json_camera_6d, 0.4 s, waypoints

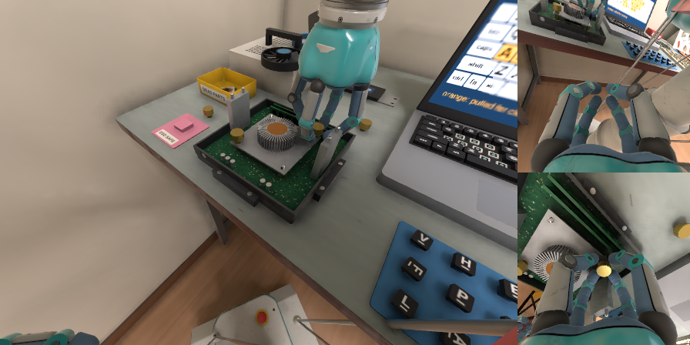R 87 -66 280, 0 65 76, 77 48 -41, 23, tips 0 -19 123, 18 0 123, 0 18 123, -18 0 124. L -126 145 132, 81 -23 53, 41 -42 -81, 13, tips 0 14 123, 13 0 124, 0 -13 124, -13 0 123. Base. Head -21 50. Camera 1066, 0 -64 -77
{"right": {"position": [0.087, -0.066, 0.280], "rotation": [0.636, -0.589, 0.498, 0.771, 0.485, -0.412], "gripper": 0.023, "thumb": [0.000, -0.019, 0.123], "index": [0.018, 0.000, 0.123], "middle": [0.000, 0.018, 0.123], "ring": [-0.018, 0.000, 0.124]}, "left": {"position": [-0.126, 0.145, 0.132], "rotation": [-0.410, -0.877, 0.252, 0.412, -0.424, -0.807], "gripper": 0.013, "thumb": [0.000, 0.014, 0.123], "index": [0.013, 0.000, 0.124], "middle": [0.000, -0.013, 0.124], "ring": [-0.013, 0.000, 0.123]}, "base": [0.000, 0.000, 0.000], "head": [-0.372, 0.873]}

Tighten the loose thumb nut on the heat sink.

{"right": {"position": [0.087, -0.088, 0.254], "rotation": [0.636, -0.589, 0.498, 0.771, 0.485, -0.412], "gripper": 0.025, "thumb": [0.000, -0.019, 0.123], "index": [0.020, 0.000, 0.123], "middle": [0.000, 0.019, 0.123], "ring": [-0.019, 0.000, 0.124]}, "left": {"position": [-0.126, 0.145, 0.132], "rotation": [-0.409, -0.877, 0.252, 0.412, -0.424, -0.806], "gripper": 0.013, "thumb": [0.000, 0.014, 0.123], "index": [0.014, 0.000, 0.124], "middle": [0.000, -0.013, 0.124], "ring": [-0.013, 0.000, 0.123]}, "base": [0.000, 0.000, 0.000], "head": [-0.372, 0.873]}
